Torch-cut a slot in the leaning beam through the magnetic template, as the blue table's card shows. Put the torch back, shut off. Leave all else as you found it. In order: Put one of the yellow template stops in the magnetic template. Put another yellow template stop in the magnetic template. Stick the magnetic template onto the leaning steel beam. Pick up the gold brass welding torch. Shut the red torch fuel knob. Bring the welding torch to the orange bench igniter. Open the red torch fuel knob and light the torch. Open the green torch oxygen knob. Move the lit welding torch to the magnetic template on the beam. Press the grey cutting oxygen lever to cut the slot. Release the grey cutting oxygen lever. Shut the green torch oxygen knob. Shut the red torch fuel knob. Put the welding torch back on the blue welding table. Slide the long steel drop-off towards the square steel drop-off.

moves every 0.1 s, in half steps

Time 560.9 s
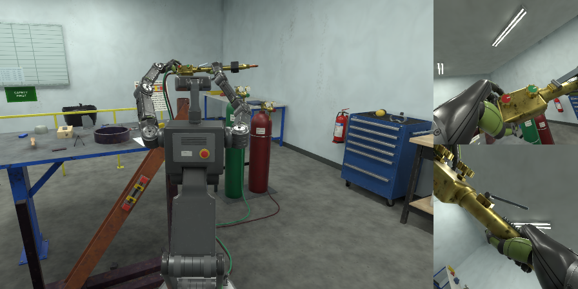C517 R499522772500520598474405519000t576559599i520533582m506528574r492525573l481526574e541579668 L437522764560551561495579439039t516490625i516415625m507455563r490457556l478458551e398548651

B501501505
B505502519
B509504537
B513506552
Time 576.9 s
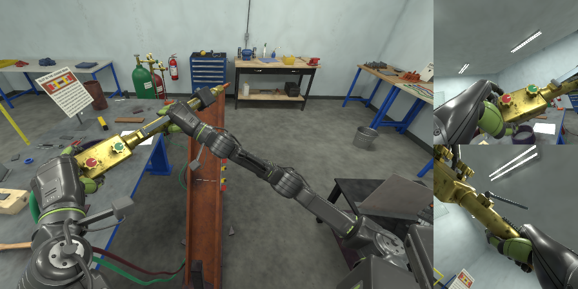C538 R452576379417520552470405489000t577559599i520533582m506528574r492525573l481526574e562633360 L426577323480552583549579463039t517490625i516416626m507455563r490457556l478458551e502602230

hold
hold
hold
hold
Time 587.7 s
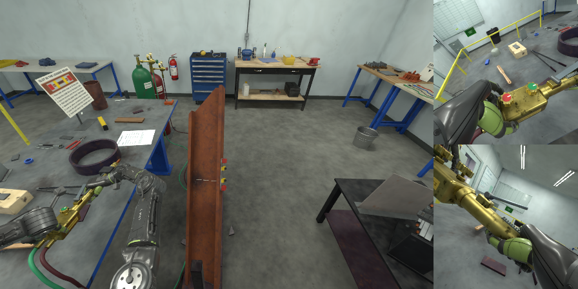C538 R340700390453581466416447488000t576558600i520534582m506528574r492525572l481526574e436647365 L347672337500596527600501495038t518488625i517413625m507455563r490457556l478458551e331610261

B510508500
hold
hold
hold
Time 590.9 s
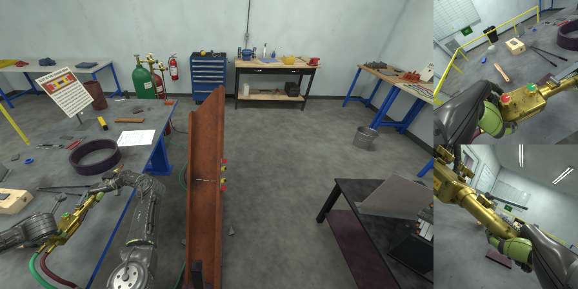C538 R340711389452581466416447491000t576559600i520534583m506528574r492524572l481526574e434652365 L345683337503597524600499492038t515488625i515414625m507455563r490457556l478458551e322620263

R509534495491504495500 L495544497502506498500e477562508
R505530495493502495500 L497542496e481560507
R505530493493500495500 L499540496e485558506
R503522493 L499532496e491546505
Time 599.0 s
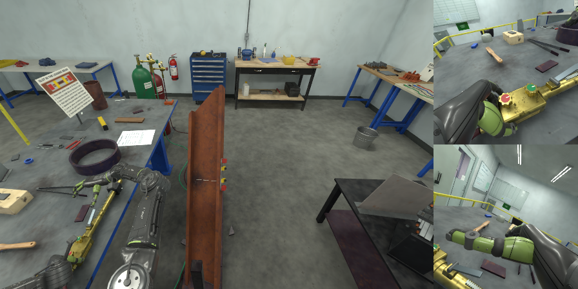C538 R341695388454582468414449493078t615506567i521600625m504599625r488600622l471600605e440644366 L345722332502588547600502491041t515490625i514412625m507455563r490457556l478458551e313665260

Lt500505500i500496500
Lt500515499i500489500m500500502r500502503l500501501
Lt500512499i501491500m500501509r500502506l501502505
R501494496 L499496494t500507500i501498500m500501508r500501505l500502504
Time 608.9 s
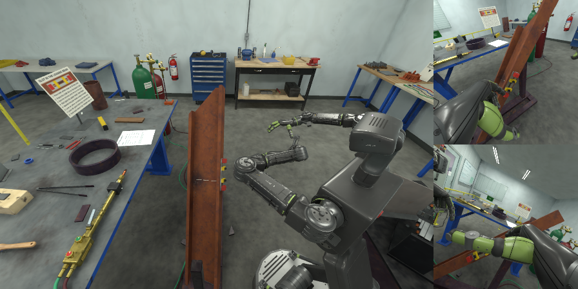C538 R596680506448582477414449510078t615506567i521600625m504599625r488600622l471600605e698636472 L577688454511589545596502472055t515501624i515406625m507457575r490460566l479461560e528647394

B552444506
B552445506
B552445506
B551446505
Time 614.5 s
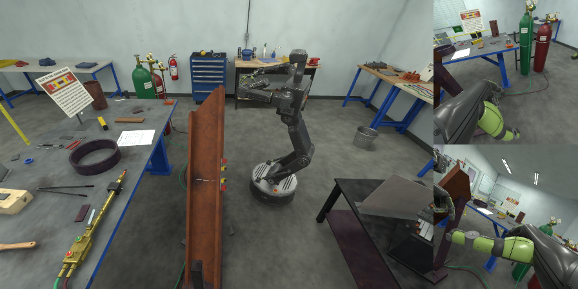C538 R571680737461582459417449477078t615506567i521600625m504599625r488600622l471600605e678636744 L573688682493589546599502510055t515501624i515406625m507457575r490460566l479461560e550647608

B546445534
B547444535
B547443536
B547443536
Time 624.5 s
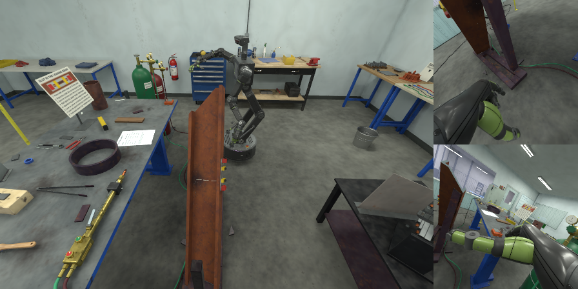C538 R431680834494582444449449431078t615506567i521600625m504599625r488600622l471600605e511636905 L545816672484596524534483592055t515501624i515406625m507457575r490460566l479461560e539722736

L555508504495476491500e490496498
L561508505494480487500e493496497
L566508506494484485500e495498497
L562508509496484484500e497500496
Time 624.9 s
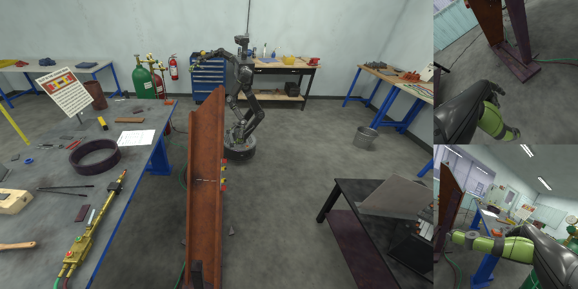C538 R431680834494582444449449431078t615506567i521600625m504599625r488600622l471600605e511636905 L558818673489598517518485597055t515501624i515406625m507457575r490460566l479461560e537721735

L558506509496486486500e498498498
L550504511496490486500e498498498
L544504511498490488500e496498499
L534502511500492490500e496500499
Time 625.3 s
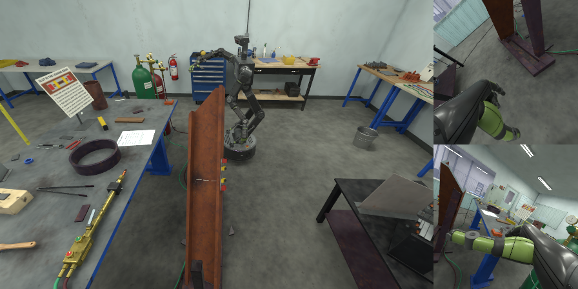C538 R431680834494582444449449431078t615506567i521600625m504599625r488600622l471600605e511636905 L569819676496599514508486599055t515501624i515406625m507457575r490460566l479461560e537721735

L526502508501494492500e498500500
L517502507499496494500e498498500
L513500504
hold
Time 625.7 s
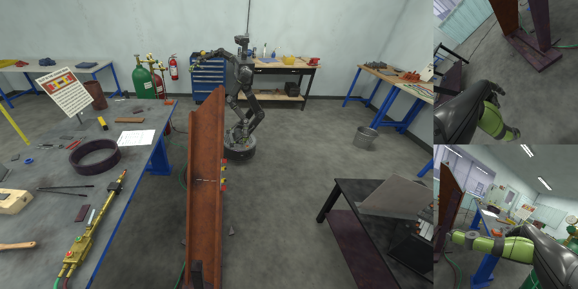C538 R431680834494582444449449431078t615506567i521600625m504599625r488600622l471600605e511636905 L573819677500599514504486599055t515501624i515406625m507457575r490460566l479461560e537721735

hold
hold
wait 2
L498502500
hold
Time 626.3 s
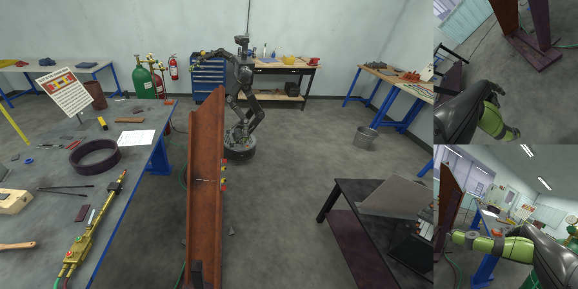C538 R431680834494582444449449431078t615506567i521600625m504599625r488600622l471600605e511636905 L573819677501599514504486599055t515501624i515406625m507457575r490460566l479461560e537721735

hold
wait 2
R501498496
R501502492
R502504486
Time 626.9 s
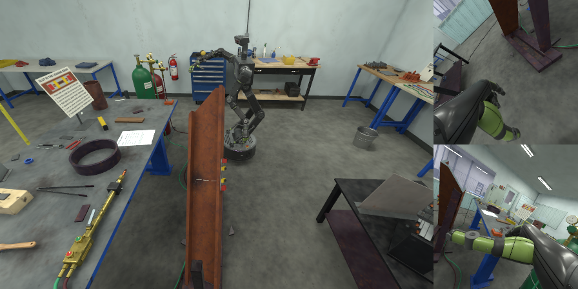C538 R431681833494582444449449431078t615506567i521600625m504599625r488600622l471600605e511636904 L573820677501599514504486599055t515501624i515406625m507457575r490460566l479461560e537721735

R501508482498498500500
R501510478496498503500
R500514474e489522496
R501516467496500503500e489526496
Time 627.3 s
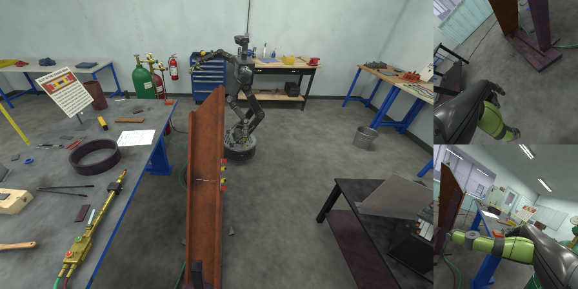C538 R430684828494581442450447431078t615506567i521600625m504599625r488600622l471600605e509639903 L573820677501599514504486599055t515501624i515406625m507457575r490460566l479461560e537721735

R500520464496500501500e487524492
R500522460494500501500e484528490
R501526455494498501500e484532488
R503528453492500503500e484534488
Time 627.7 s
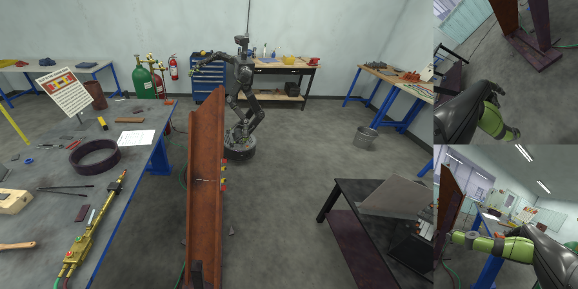C538 R430689819494579439451444433078t615506567i521600625m504599625r488600622l471600605e505645901 L573820677501599514504486599055t515501624i515406625m507457575r490460566l479461560e536721735

R505530451492502501500e486542490
R507528450492502501500e488546488 Le496500501
R507534450490502502500e488552486
R509532450488504500500e490552485
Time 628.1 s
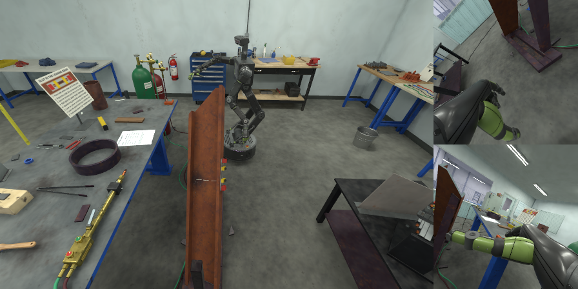C538 R431695810492575434450440437078t615506567i521600625m504599625r488600622l471600605e503654898 L573819677501599514504486599055t515501624i515406625m507457575r490460566l479461560e536721735

R509536450488506498500e496558486
R509536454488508498500e500566486
R510536458488510498500e506566487
R510538462487514496500e510572484
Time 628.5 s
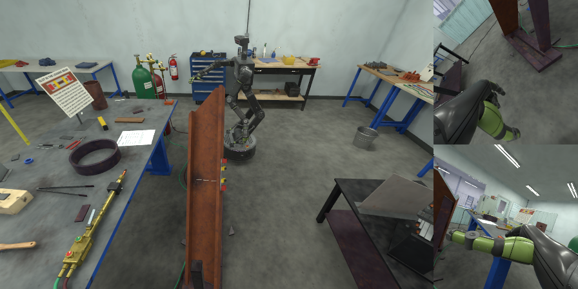C538 R432704799489568428444435448078t615506567i521600625m504599625r488600622l471600605e502667895 L573820677501599514504486599055t515501624i515406625m507457575r490460566l479461560e536721735

R511538468485516494500
R511542476487518494500
R510544484489520494500
R511544490489520492500
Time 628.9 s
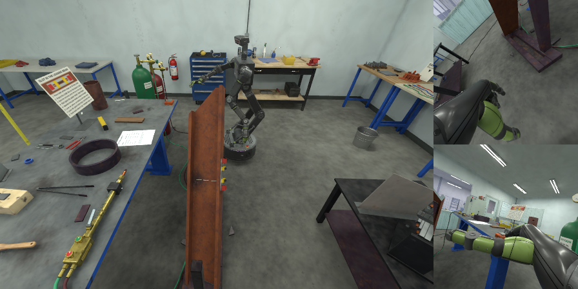C538 R434713794482562424434435462078t615506567i521600625m504599625r488600622l471600605e507683892 L573820677501599514504486599055t515501624i515406625m507457575r490460566l479461560e537721735

R508548501488524488500
R510554513490526487500
R512560523494528485500
R515566530495530483500
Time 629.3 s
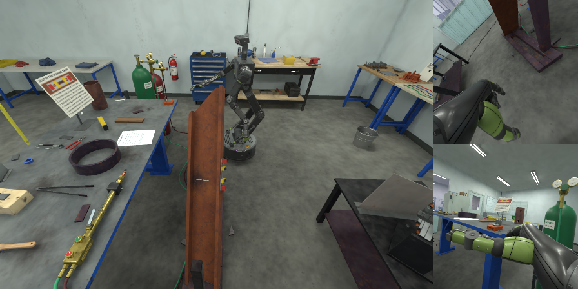C538 R435725798473560424422441481078t615506567i521600625m504599625r488600622l471600605e518698890 L573820677501599514504486599055t515501624i515406625m507457575r490460566l479461560e537721735

R522572537497530482500
R529578542499530480500
R539580543501530478500
R549588543504530475500
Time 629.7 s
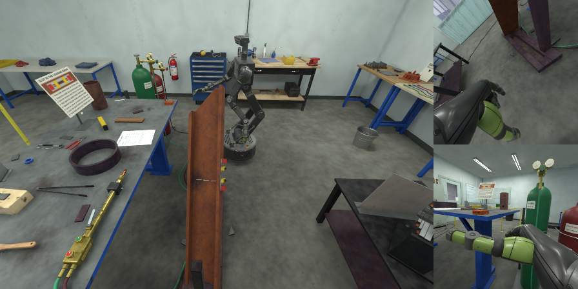C538 R441743808467565431411454500078t615506567i521600625m504599625r488600622l471600605e534711887 L573820677501599514504486599055t515501624i515406625m507457575r490460566l479461560e536721735

R560590546506528473500
R570592546506526471500e590534480
R580590546507526469500e595530475
R588590547509524468500e595522475
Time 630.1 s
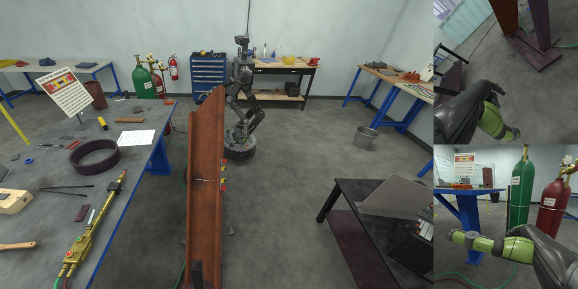C538 R457763819470576442405475516078t615506567i521600625m504599625r488600622l471600605e554718883 L573820677501599514504486599055t515501624i515406625m507457575r490460566l479461560e536721735

R590582549509522468500e590512478
R597578552511522468500e588506478
R601572553511522468500e588498478
R603568555511520468500e584494479
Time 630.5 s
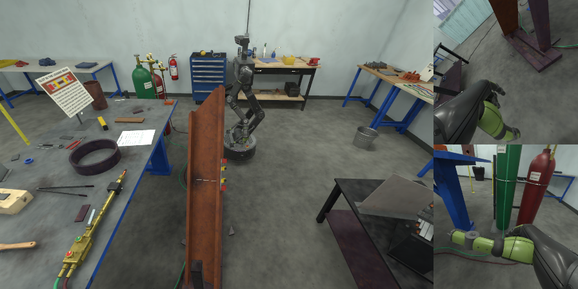C538 R478780831480586452405496531078t615506567i521600625m504599625r488600622l471600605e573719879 L573820677500599514504486599055t515501624i515406625m507457575r490460566l479461560e536721735

R603558555511518468500e578488480
R603550553512516470500e572484483
R601542549512514472500e566480484
R598538548512512472500e560480485
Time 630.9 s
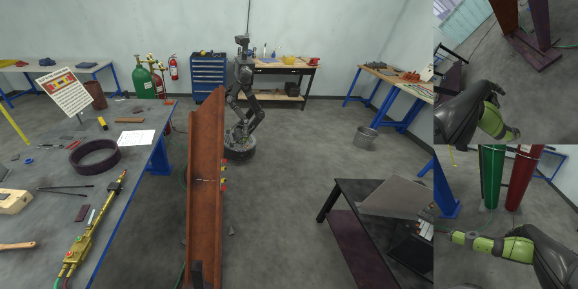C538 R501791844495592462411513543078t615506567i521600625m504599625r488600622l471600605e589716875 L573820677500599514504486599055t515501624i515406625m507457575r490460566l479461560e536721735

R592528545510512474500e554480486
R587522541509512476500e549478487
R578518537509510478500e543478487
R570514534507508481500e537480490
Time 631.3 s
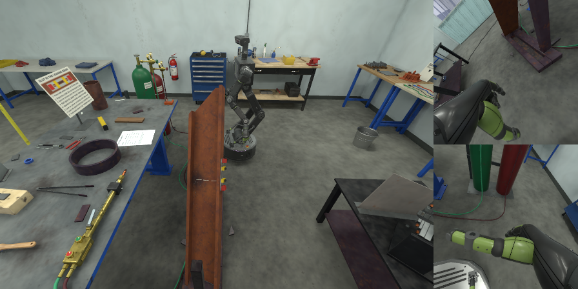C538 R518796852507594467417523550078t615506567i521600625m504599625r488600622l471600605e601711872 L573820677500599514504486599055t515501624i515406625m507457575r490460566l479461560e536721735

R559508527506506485500e529484492
R548506521506504487500e525486492
R535504517504502489500e517490493
R526502512503502491500e512492496
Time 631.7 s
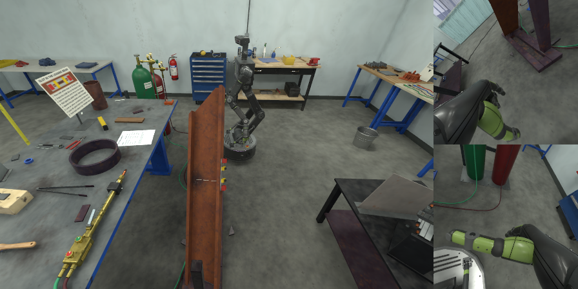C538 R530798858516594471421530554078t615506567i521600625m504599625r488600622l471600605e606708871 L573820677500599514504486599055t515501624i515406625m507457575r490460566l479461560e536721735

R513500506e506496499
Re502498500
hold
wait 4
R496500501
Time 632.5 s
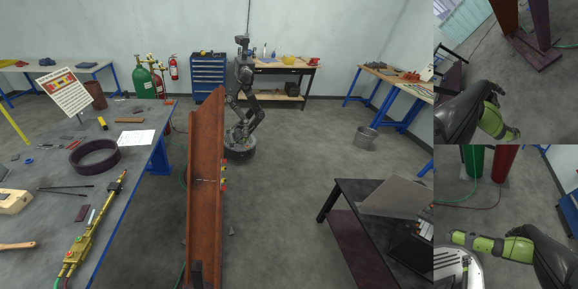C538 R531798858516594471422530555078t615506567i521600625m504599625r488600622l471600605e607707871 L573820677500599514504486599055t515501624i515406625m507457575r490460566l479461560e537721735

R494500501
R494500501
hold
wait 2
R500500500
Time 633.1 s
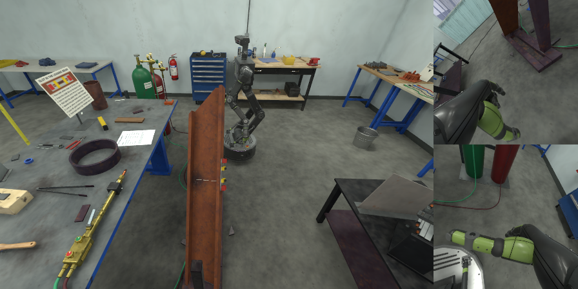C538 R530798859516594471422530555078t615506567i521600625m504599625r488600622l471600605e606708871 L573820677500599514504486599055t515501624i515406625m507457575r490460566l479461560e537721735

R500504500e500506500 L498504500e498506500
R500512500e500512500 L498512500e498512500
R498518500e500520500 L500518500e500520500
R498522500e500526500 L500522500e500526500
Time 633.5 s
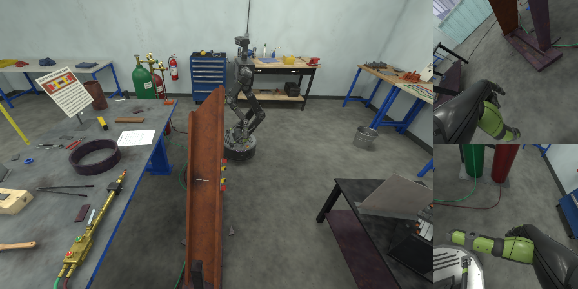C538 R530800859516594471422530555078t615506567i521600625m504599625r488600622l471600605e606710871 L573822677500599514504486599055t515501624i515406625m507457575r490460566l479461560e536723735

R498530500e500532500 L500530500e498532500
R500536498e500538500 L498536500e498538500
R500542498e500542500 L500540498e500542500
R498546500e498544500 L500546500e504544499
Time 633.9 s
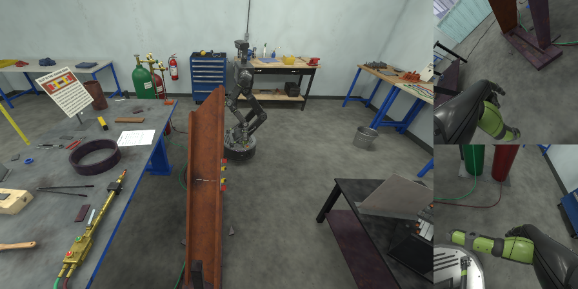C538 R530810859516594471422530555078t615506567i521600625m504599625r488600622l471600605e606718871 L573831677500599514504486599055t515501624i515406625m507457575r490460566l479461560e536731735

R498552500e495546497 L498552500e508546499
R498548500e497544496 L498550500e506544499
R500540500e500542500 L500542498e500542500
R500542500e500542500 L500540500e500542500
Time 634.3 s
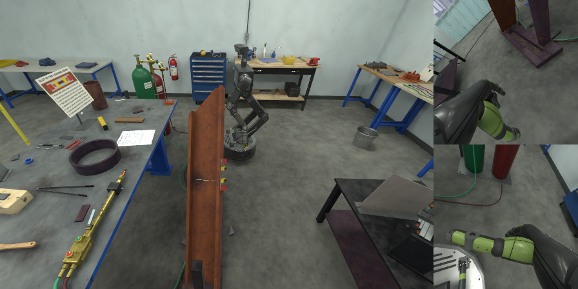C538 R530820859516594471422530555078t615506567i521600625m504599625r488600622l471600605e606728870 L574842677501599514504486599055t515501624i515406625m507457575r490460566l479461560e538741735

R500540500e500540500 L498538500e498540500
R498538498e500540500 L498538500e498540500
R498538500e500540500 L498540500e500542500
R498538500e500540500 L498538500e500542502
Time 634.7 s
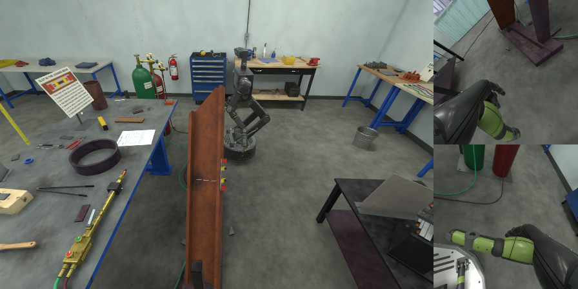C538 R530829859516594471422530555078t615506567i521600625m504599625r488600622l471600605e606737871 L573851677500599514504486599055t515501624i515406625m507457575r490460566l479461560e537750735

R500540500e500540500 L498540500e500542502
R500540500e502540500 L500540500e500540500
R500542500e500542500 L500542500e502542498
R498540500e500542500 L500540498e500542500
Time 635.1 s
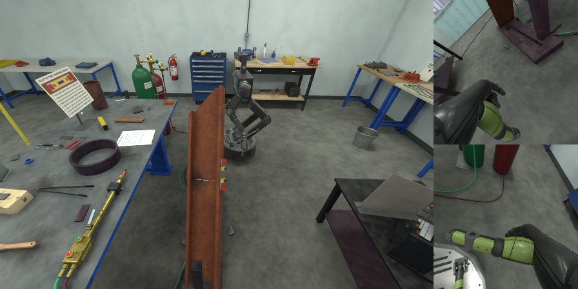C538 R530838859516594471422530555078t615506567i521600625m504599625r488600622l471600605e606746871 L573860677500599514504486599055t515501624i515406625m507457575r490460566l479461560e538759735

R498538500e500542500 L498538498e498542500
R498542500e500542500 L500542500e500542500
R500542500e500540500 L498542502e500542500
R500540498e502540500 L500540500e500542500
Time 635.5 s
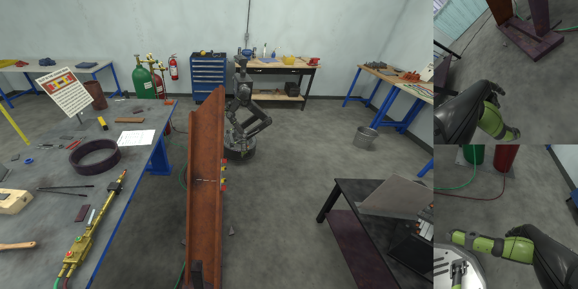C538 R530847859516594471422530555078t615506567i521600625m504599625r488600622l471600605e605755871 L573869677500599514504486599055t515501624i515406625m507457575r490460566l479461560e538768735

R500542500e502542500 L498542500e500542500
R500540500e500542500 L500540500e500542500
R498538500e500540500 L500538500e500542502
R498538500e502540500 L498538500e500540502
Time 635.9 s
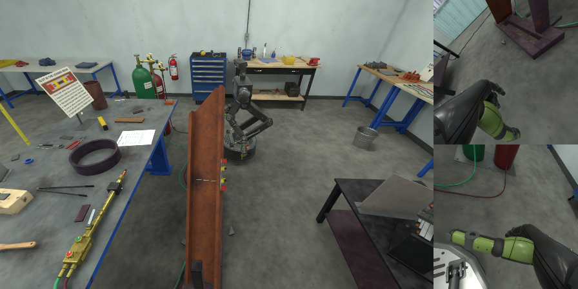C538 R530855859516594471422530555078t615506567i521600625m504599625r488600622l471600605e606764871 L573877677500599514504486599055t515501624i515406625m507457575r490460566l479461560e537777735

R498542500e500542498 L498542500e502542500
R500540498e500540500 L500540498e500542500
R500542500e500542500 L500540498e502542500
R500540500e502540500 L500540500e500540500
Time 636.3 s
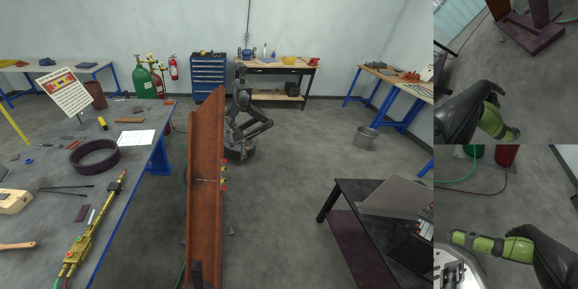C538 R530864859516594471422530555078t615506567i521600625m504599625r488600622l471600605e606773871 L573886677500599514504486599055t515501624i515406625m507457575r490460566l479461560e538786735

R498540500e500540500 L500540500e500542500
R500540500e500540500 L500540500e500542500
R500542500e500542500 L498542500e500542500
R500540500e502540500 L498540500e500542500
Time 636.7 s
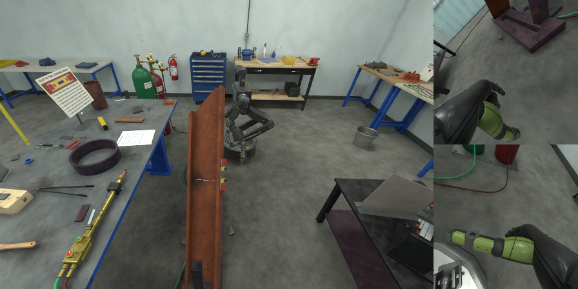C538 R530875859516594471422530555078t615506567i521600625m504599625r488600622l471600605e606782871 L573896677500599514504486599055t515501624i515406625m507457575r490460566l479461560e538795735

R500538500e502540500 L500538500e498540500
R498538500e500540500 L500538500e500540500
R498540500e500540500 L500540500e502542500
R500540500e500540500 L500540500e500542500
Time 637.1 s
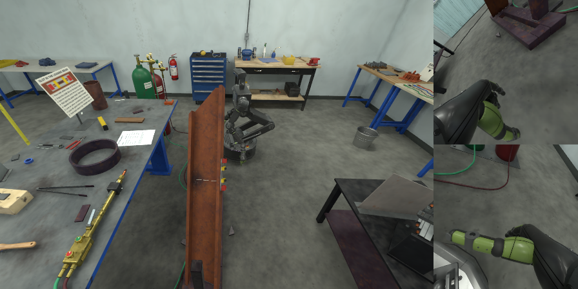C538 R530882859516594471422530555078t615506567i521600625m504599625r488600622l471600605e606791871 L573904677500599514504486599055t515501624i515406625m507457575r490460566l479461560e537804735

R500540500e502540500 L500540500e500542500
R500540500e500542500 L498540500e500542500
R498540498e500542500 L498540500e500542500
R500538498e502540500 L500538500e498540500
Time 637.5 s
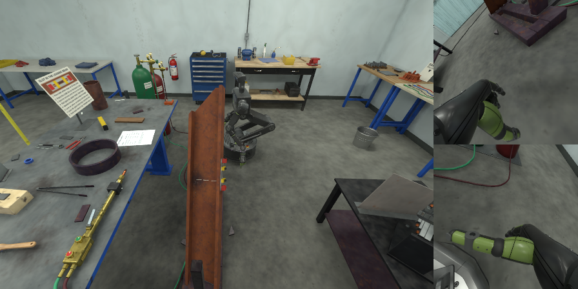C538 R530891859516594471422530555078t615506567i521600625m504599625r488600622l471600605e606800871 L573913677500599514504486599055t515501624i515406625m507457575r490460566l479461560e537813735

R500532500e504538501 L500532500e496540501
R500526500e505532503 L500526500e494534501
R498520500e502524502 L500520500e496524501
R498512500e500514500 L500512500e500514500
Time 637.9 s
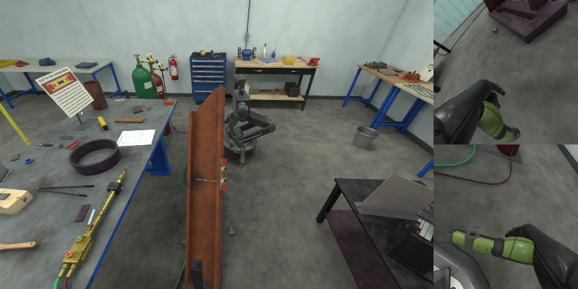C538 R530897858516594471422530555078t615506567i521600625m504599625r488600622l471600605e606807871 L573919677500599514504486599055t515501624i515406625m507457575r490460566l479461560e536820735

R500506500e500506500 L500506500e502506500
Re500502500 Le502502500
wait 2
R498502500 L500502500
R498514500e500514500 L500514500e502514500
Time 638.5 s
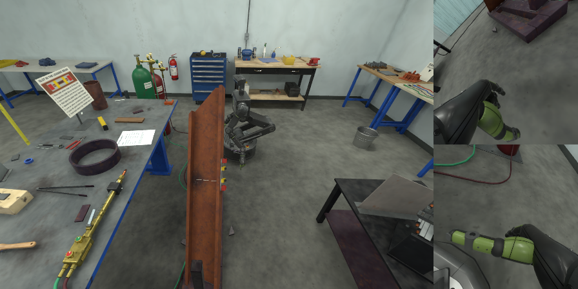C538 R530898859516594471422530555078t615506567i521600625m504599625r488600622l471600605e606808871 L573920677500599514504486599055t515501624i515406625m507457575r490460566l479461560e536821735

R500530500e502530500 L500530500e500532500
R500540500e502542500 L500540500e500542502
R500540500e502542500 L498540500e500542502
R500532500e502536500 L498534500e498536500
